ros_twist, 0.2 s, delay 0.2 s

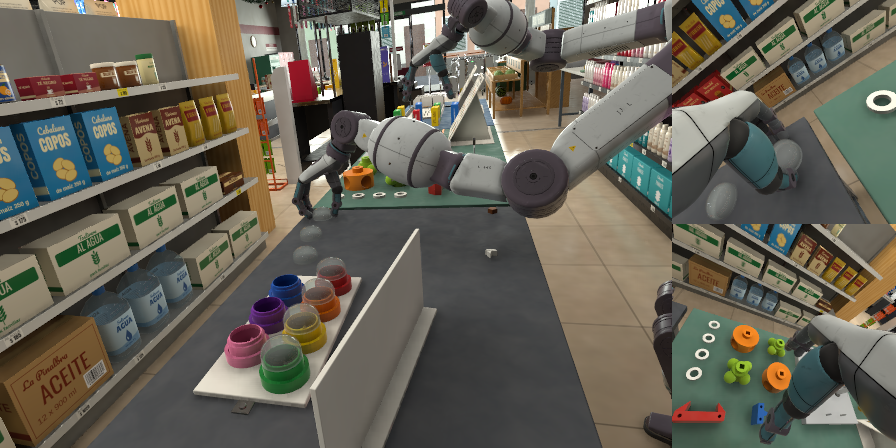R 763 58 272, 0 0 -100, 100 0 0, 119, tips 21 -14 152, 30 130 154, 6 130 155. L 910 452 20, 0 0 -100, -94 -34 0, 48, tips 21 -26 153, 30 -94 154, 6 -93 154. Base. Camera 179 1320 402, 58 -73 -35, -80 -58 -12

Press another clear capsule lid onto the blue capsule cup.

right_twist: {linear: {x: 0.000, y: 0.000, z: 0.000}, angular: {x: 0.00, y: 0.00, z: 0.00}}
right_gripper: {position: 0.119}
right_thumb: {thumb_x: 0.000, thumb_y: 0.000, thumb_z: 0.000}
right_index: {index_x: 0.000, index_y: 0.000, index_z: 0.000}
right_middle: {middle_x: 0.000, middle_y: 0.000, middle_z: 0.000}
left_twist: {linear: {x: -0.007, y: 0.014, z: 0.054}, angular: {x: 0.00, y: 0.00, z: 0.00}}
left_gripper: {position: 0.030}
left_thumb: {thumb_x: -0.002, thumb_y: 0.052, thumb_z: 0.012}
left_index: {index_x: 0.002, index_y: -0.035, index_z: 0.007}
left_middle: {middle_x: -0.001, middle_y: -0.012, middle_z: 0.007}
cmd_vel: {linear: {x: 0.000, y: 0.000}, angular: {z: 0.00}}
